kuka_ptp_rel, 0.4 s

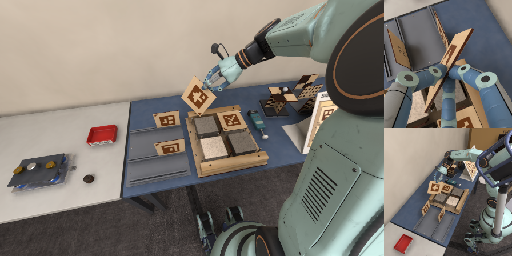R joints 15 10 94 50 71 18, 501 45 281, 24 65 -72, 66 -65 -38, 0, tips 0 -9 147, 6 5 146, -6 5 145. Torso joints 212. Base. Head -12 53. Camera 49 195 627, 60 -12 -79, -20 -98 0

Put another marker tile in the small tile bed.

PTP_REL {A1 13.35, A2 1.41, A3 7.42, A4 5.97, A5 8.33, A6 -1.93}
GRIP(1.0)
SET_middle({middle_x -1.4, middle_y -0.4, middle_z 0.4})
